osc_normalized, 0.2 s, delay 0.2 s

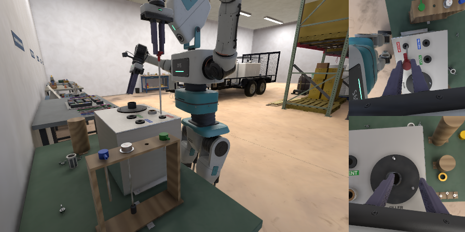R 408 -148 391, 36 9 -93, 1 -100 -9, 62. L 320 144 593, 0 0 -100, 98 19 0, 20. Base. Camera 576 847 522, -40 -87 -28, -91 42 -2

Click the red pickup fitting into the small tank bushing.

[0.000, 0.000, 0.000, 0.000, 0.000, 0.000, 0.04, 0.000, 0.000, 0.000, 0.000, 0.000, 0.000, 1.00, 0.000, 0.000, 0.000]
